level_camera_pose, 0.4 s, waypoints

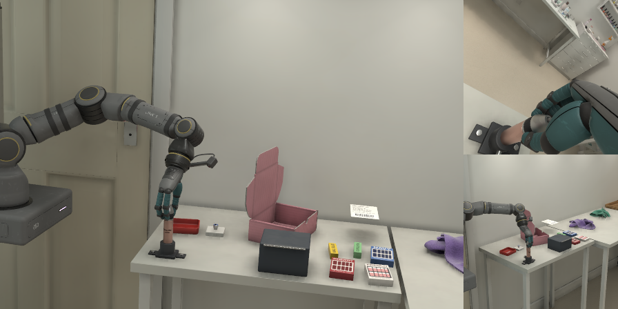R -123 558 1626, 0 100 0, -44 0 -90, 20, tips 13 22 105, 18 55 105, 3 54 106. Camera 1428, 1 24 97, 100 -6 0
R469639657500600500456500410020t500500500i500500500m500500500

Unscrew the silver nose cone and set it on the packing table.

R469639657500600500518500402001t501519495i500491497m500494498
